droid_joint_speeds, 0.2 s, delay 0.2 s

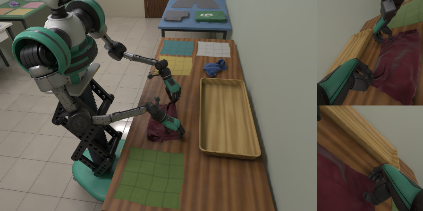R joints 17 13 -35 81 -2 -54 35, 507 -85 795, 3 0 -100, 100 7 3, 42, tips 14 18 124, 21 75 125, 4 76 125, -12 75 122, -28 77 109. L joints 14 26 -26 93 40 -58 -19, 472 128 847, 0 0 -100, -75 66 0, 0, tips 14 -47 122, 21 -55 125, 4 -56 125, -13 -51 122, -28 -53 110. Torso joints 380. Base. Camera 575 -858 1680, -14 74 -66, 99 15 -3

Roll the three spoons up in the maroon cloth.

[0.00, 0.00, 0.00, 0.00, 0.00, 0.00, 0.00, 0.78, 0.006, 0.098, -0.019, 0.000, -0.057, -0.010, 0.000, -0.030, -0.005, 0.000, -0.015, 0.000, 0.000, -0.015, 0.000, 0.00, 0.00, 0.00, 0.00, 0.00, 0.00, 0.00, 1.00, 0.000, 0.000, 0.000, 0.000, 0.000, 0.000, 0.000, 0.000, 0.000, 0.000, 0.000, 0.000, 0.000, 0.000, 0.000, 0.000, 0.000, 0.000, 0.00]
